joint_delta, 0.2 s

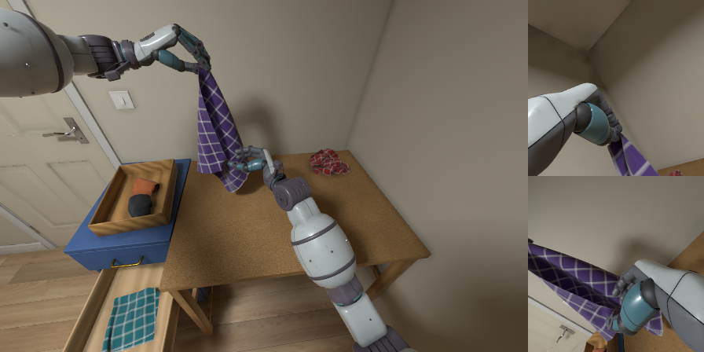R joints 31 12 -18 113 25 -37 81, 744 18 1087, 40 91 -11, 92 -40 0, 42, tips 21 27 153, 30 89 155, 6 90 155. L joints 133 43 -124 81 35 46 72, 821 84 1366, 22 -78 -58, -16 56 -81, 0, tips 15 -48 154, 26 -59 153, 6 -63 156. Torso joints 524. Base. Head -7 41. Camera 166 -10 1506, 75 -9 -66, -12 -99 0

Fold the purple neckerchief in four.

R509502489492488504516501t500500500i500500500m500499500 L499499500499500501500500t509469488i502514493m501511494 B500500500
